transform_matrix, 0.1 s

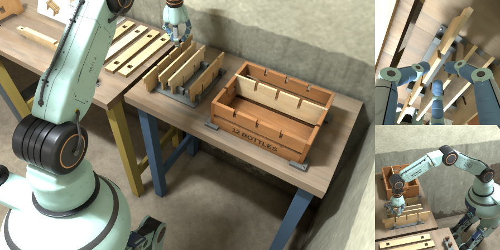R 617 -10 121, 4 -1 -100, -18 -98 0, 27, tips 0 -22 146, 18 11 147, -19 11 147. Base. Camera -308 -462 822, 59 27 -76, 39 -92 -3
matrix: 0.984 -0.175 0.036 0.617 -0.175 -0.985 -0.005 -0.010 0.036 -0.001 -0.999 0.121; gripper: 0.027; thumb: 0.000 -0.022 0.146; index: 0.018 0.011 0.147; middle: -0.019 0.011 0.147
base: 0.000 0.000 0.000

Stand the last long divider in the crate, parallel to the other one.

matrix: 0.984 -0.174 0.036 0.616 -0.174 -0.985 -0.005 -0.011 0.036 -0.002 -0.999 0.107; thumb: 0.000 -0.022 0.147; index: 0.019 0.011 0.147; middle: -0.018 0.011 0.147
